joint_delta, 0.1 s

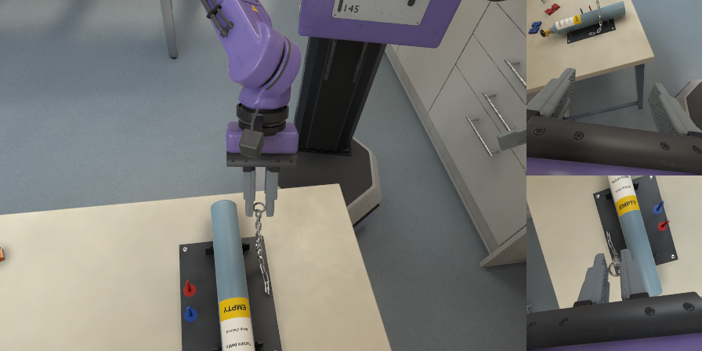R joints 137 35 37 94 96 54 25, 633 -221 176, 48 5 -88, 10 -100 -1, 19. L joints 146 48 25 99 21 -59 83, 539 168 232, 14 -82 -55, -94 6 -34, 94. Torso joints 632. Base. Camera 938 -223 676, -58 1 -81, -7 100 6

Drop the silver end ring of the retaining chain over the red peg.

R389512576291598545166481 L499500500499500499500500 B500500500
